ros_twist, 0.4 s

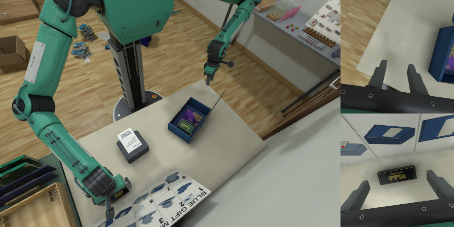R 618 -469 856, 15 0 -99, -6 -100 -1, 110. L 420 266 940, 16 5 -99, 29 -96 0, 40. Base. Camera 749 -364 1613, -36 37 -86, 61 79 9

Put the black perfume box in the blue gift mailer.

right_twist: {linear: {x: 0.003, y: 0.002, z: -0.087}, angular: {x: 0.00, y: 0.01, z: 0.07}}
right_gripper: {position: 0.110}
left_twist: {linear: {x: 0.000, y: 0.000, z: 0.000}, angular: {x: 0.00, y: 0.00, z: 0.00}}
left_gripper: {position: 0.040}
cmd_vel: {linear: {x: 0.000, y: 0.000}, angular: {z: 0.000}}
